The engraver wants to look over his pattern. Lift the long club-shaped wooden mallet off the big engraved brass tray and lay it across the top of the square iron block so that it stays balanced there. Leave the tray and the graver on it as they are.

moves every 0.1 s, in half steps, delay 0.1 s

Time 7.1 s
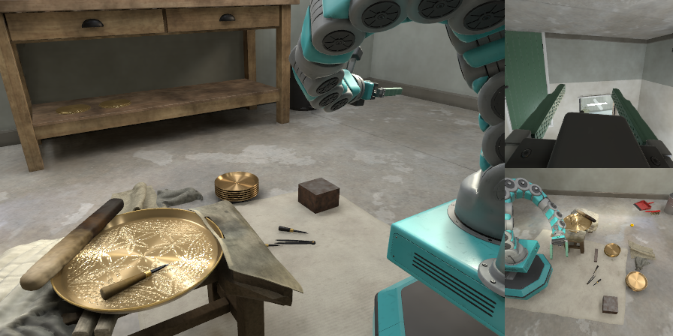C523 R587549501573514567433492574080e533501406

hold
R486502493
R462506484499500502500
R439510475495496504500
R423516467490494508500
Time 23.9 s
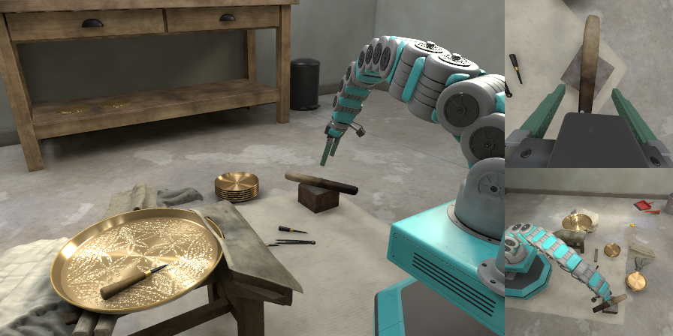C523 R569635585481595523555491583080e587534518

hold
hold
hold
hold
hold
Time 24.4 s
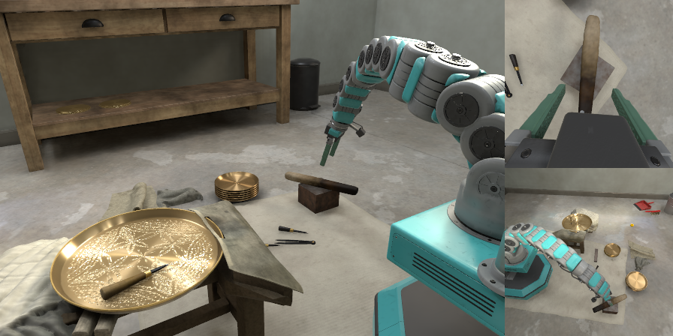C523 R569635585481595523555491583080e587534518

done
